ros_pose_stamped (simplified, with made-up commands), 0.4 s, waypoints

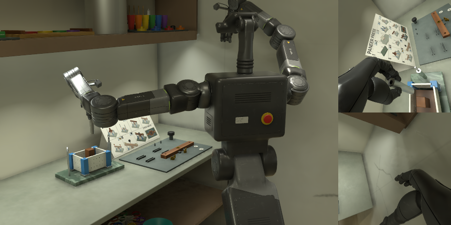R 565 -114 1408, 0 0 -100, 100 0 0, 96, tips 15 -12 123, 21 106 124, 4 106 125, -13 107 122, -28 104 102. L 320 608 1089, 1 0 -100, -91 42 -1, 9, tips 15 -36 124, 25 -60 125, 7 -60 125, -10 -43 56, -22 -42 51. Base. Camera -1399 559 1515, 96 -18 -24, -18 -98 -1
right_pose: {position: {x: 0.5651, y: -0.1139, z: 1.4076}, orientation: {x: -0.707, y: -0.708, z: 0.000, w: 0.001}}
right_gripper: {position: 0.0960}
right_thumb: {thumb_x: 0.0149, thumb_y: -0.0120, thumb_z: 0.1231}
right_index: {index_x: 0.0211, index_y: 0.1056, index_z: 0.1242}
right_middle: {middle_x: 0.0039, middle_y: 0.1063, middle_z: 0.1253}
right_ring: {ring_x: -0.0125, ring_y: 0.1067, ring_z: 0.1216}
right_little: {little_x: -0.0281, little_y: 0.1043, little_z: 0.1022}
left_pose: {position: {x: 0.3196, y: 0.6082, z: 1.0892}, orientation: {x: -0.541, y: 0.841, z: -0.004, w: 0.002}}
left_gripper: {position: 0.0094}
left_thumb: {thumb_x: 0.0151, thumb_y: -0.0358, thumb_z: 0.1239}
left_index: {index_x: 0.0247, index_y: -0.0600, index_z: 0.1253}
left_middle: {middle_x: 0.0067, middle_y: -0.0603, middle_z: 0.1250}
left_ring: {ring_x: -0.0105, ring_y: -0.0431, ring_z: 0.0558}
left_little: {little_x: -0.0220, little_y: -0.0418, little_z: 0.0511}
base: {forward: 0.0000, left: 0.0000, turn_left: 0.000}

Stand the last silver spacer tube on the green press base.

right_pose: {position: {x: 0.5646, y: -0.1138, z: 1.4080}, orientation: {x: -0.707, y: -0.708, z: 0.000, w: 0.001}}
left_pose: {position: {x: 0.2344, y: 0.7075, z: 1.0809}, orientation: {x: -0.554, y: 0.833, z: 0.001, w: -0.001}}
left_gripper: {position: 0.0000}
left_thumb: {thumb_x: 0.0180, thumb_y: -0.0576, thumb_z: 0.1152}
left_index: {index_x: 0.0220, index_y: -0.0480, index_z: 0.1212}
left_middle: {middle_x: 0.0060, middle_y: -0.0493, middle_z: 0.1199}
left_ring: {ring_x: -0.0107, ring_y: -0.0428, ring_z: 0.0558}
left_little: {little_x: -0.0213, little_y: -0.0410, little_z: 0.0514}
base: {forward: 0.0001, left: 0.0000, turn_left: 0.000}
